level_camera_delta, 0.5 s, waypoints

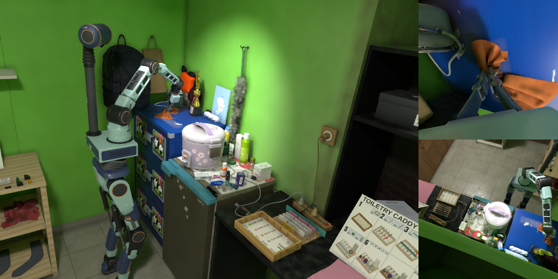R -258 727 2312, -26 88 39, 49 47 -73, 3. Base. Camera 920, 3 38 93, 100 -8 0

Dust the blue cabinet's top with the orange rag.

R468507428494500495499 B500500500
